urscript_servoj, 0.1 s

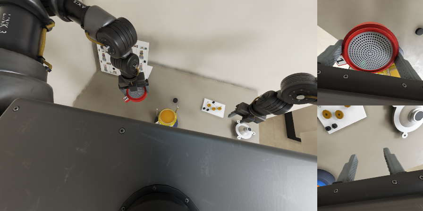R joints 93 61 -121 128 -66 -15 -8, 358 -381 177, -1 1 -100, -33 -94 0, 56. L joints 103 25 -112 137 -71 -4 41, 367 182 266, 0 0 -100, 37 -93 0, 105. Torso joints 878. Base. Camera 108 11 750, 39 8 -92, 20 -98 0
servoj([1.6243, 1.0669, -2.1077, 2.2323, -1.1560, -0.2640, -0.1356]) # right
rq_move(125) # right
servoj([1.7952, 0.4364, -1.9522, 2.3955, -1.2335, -0.0662, 0.7120]) # left
rq_move(11) # left
set_torso([0.878])
set_base([0.000, 0.000, 0.0000])

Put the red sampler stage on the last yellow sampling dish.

servoj([1.6060, 1.1970, -2.1519, 2.1204, -1.0869, -0.2665, -0.2850]) # right
servoj([1.8260, 0.2731, -1.8856, 2.3858, -1.2272, -0.0056, 0.8590]) # left
rq_move(35) # left
set_torso([0.877])
set_base([0.000, 0.000, 0.0004])
